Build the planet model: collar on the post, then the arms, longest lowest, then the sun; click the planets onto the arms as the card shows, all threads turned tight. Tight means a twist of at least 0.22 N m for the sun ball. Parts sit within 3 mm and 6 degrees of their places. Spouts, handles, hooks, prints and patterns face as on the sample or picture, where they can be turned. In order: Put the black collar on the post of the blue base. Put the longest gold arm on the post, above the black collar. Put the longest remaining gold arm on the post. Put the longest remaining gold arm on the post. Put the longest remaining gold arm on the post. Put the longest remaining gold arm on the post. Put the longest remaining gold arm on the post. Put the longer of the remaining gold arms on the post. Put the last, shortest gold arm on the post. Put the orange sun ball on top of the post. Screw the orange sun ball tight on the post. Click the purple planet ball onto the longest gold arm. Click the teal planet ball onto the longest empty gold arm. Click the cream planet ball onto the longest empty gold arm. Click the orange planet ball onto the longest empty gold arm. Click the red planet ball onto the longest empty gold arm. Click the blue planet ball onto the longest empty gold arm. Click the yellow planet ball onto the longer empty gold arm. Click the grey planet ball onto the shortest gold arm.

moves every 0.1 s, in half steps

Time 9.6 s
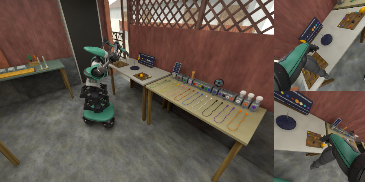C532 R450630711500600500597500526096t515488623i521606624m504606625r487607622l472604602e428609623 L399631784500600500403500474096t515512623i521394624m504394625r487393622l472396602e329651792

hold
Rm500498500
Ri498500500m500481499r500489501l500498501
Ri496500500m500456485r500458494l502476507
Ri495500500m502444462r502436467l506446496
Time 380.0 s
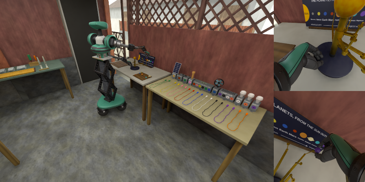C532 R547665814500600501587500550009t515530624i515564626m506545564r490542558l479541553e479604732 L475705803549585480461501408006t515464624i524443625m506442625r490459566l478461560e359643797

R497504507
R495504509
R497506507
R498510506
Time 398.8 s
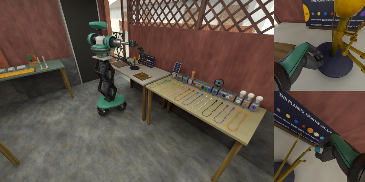C532 R535665812500600501583500556008t515531625i515564626m507544568r490541560l478541554e485589721 L475705803549585480461501408006t515464624i524443625m506442625r490459566l478461560e359644797

R499478605500498497500
R494494593
R489506576500498500500i501492498
R488520552t502508498i501491497
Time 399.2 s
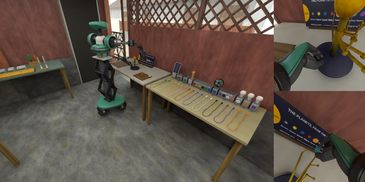C532 R532663830500600501582500557008t515531625i515564626m507544568r490541560l478541554e480591739 L475705803549585480461501408006t515464624i524443625m506442625r490459566l478461560e359643797

R490524531t502507499i501492498m500500499r500500499
R497518513501500498500t501506499i501493498
R502508504i501494498m499500500
Rt500507498r500500501
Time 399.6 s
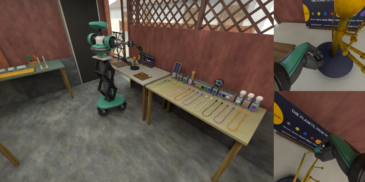C532 R531666832501600501582499557008t515530625i515563626m506544567r490541560l478541554e478593743 L475705803549585480461501408006t515464624i524443625m506442625r490459566l478461560e359643797

hold
hold
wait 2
R503502503
R499502504
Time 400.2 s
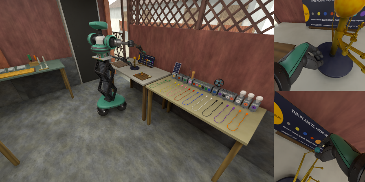C532 R531666832501600501582499557008t515531625i515564626m506544568r490541561l478541554e478593743 L475705803549585480461501408006t515464624i524443625m506442625r490459566l478461560e359643797

R497502507499500502500
R495504509
R495506509
R498508506
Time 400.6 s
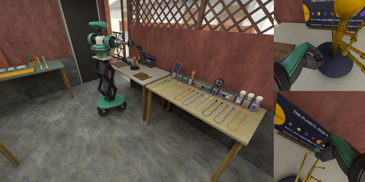C532 R529666833500600501582499557008t515531625i515564626m506544568r490541561l478541554e477593744 L475705803549585480461501408006t515464624i524443625m506442625r490459566l478461560e359643797

R500512503
R504514501
R504512501
hold
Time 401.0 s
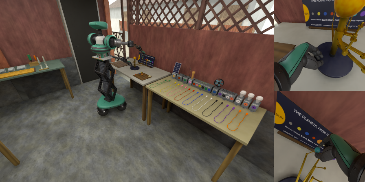C532 R529668833500600501582499557008t515531625i515563625m506544568r490541561l478541554e477594745 L475705803549585480461501408006t515464624i524443625m506442625r490459566l478461560e359643797

hold
R503504503
Lm501485506
Rt500504499i500496499
